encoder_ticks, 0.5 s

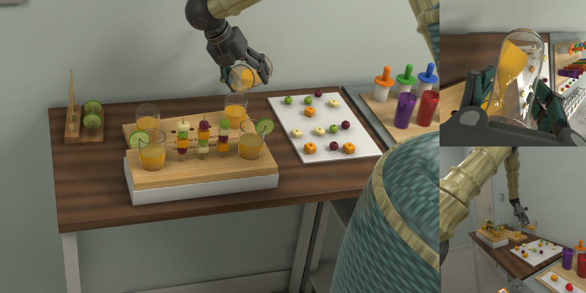R joints 137 5 23 91 -47 -80 88, 761 -187 122, -18 -53 -83, -70 -52 49, 75. Torso joints 539. Base. Camera -300 770 955, 62 -51 -59, -60 -80 7
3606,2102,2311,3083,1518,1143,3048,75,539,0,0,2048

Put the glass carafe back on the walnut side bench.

3597,2144,2331,3063,1556,1126,2991,62,540,0,0,2048
